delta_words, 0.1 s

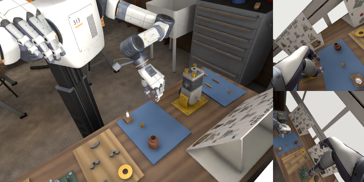R -240 174 362, 0 100 0, 91 0 -41, 96, tips 15 -12 123, 21 106 124, 4 106 125, -13 107 122, -28 104 102. L 13 513 526, 0 100 1, -71 -1 71, 13, tips 15 -27 124, 15 -67 126, 6 -43 74, -10 -40 66, -22 -40 59. Base. Camera 668, -7 67 74, 99 10 0

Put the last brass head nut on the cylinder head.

R right 0 tipaway 0 L left 27 down 45 near 17 ccw 11t500500500i500500500m500500500r500500499l500500500 B500500500
